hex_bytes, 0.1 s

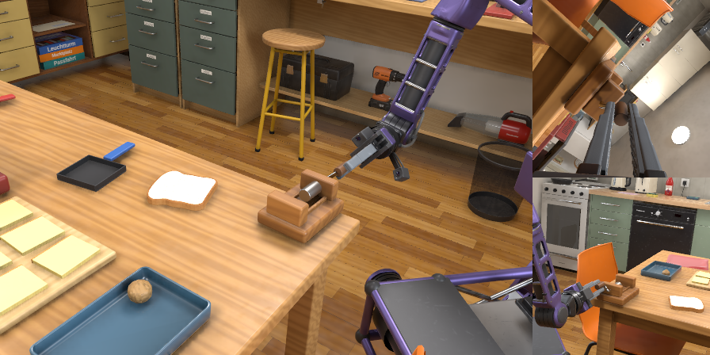R 168 446 799, -58 -2 -81, 50 -80 -34, 17. Camera 1258, 2 51 86, 100 -5 0

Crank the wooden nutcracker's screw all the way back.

8007F88067FB7F07D49BC
